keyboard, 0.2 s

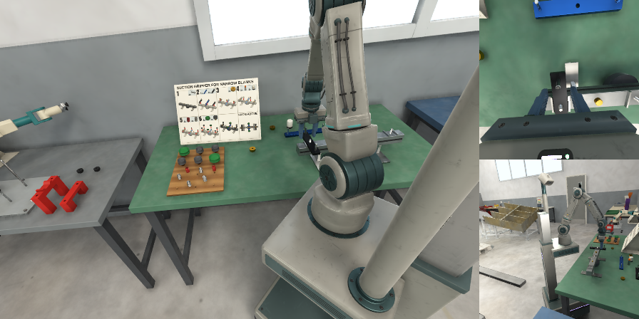R 235 536 793, 0 100 0, 99 0 10, 44. Base. Camera 1451, -6 63 77, 100 9 0

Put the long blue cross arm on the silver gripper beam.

> d2 r26 w4 e2
